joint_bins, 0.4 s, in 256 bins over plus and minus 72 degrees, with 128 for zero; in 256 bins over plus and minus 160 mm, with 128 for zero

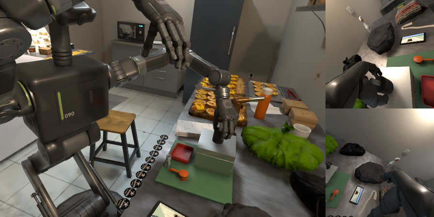R joints 139 5 -78 70 -87 104 -114, 435 46 501, 0 0 -100, 100 0 0, 96, tips 15 -12 123, 21 106 124, 4 106 125, -13 107 122, -28 104 102. L joints -45 113 44 95 117 -47 -21, 512 360 168, -1 0 -100, -81 59 0, 54, tips 15 -12 124, 23 -81 125, 6 -82 126, -10 -40 66, -22 -39 60. Torso joints 246. Base. Camera 716 -326 606, -53 71 -46, 78 62 7

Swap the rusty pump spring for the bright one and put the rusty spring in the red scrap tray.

128 128 128 128 128 128 128 255 128 128 128 128 128 128 128 128 128 128 128 128 128 128 128 107 140 145 97 163 91 50 143 128 128 128 128 128 128 128 128 128 128 128 128 128 128 128 128 128 128 128
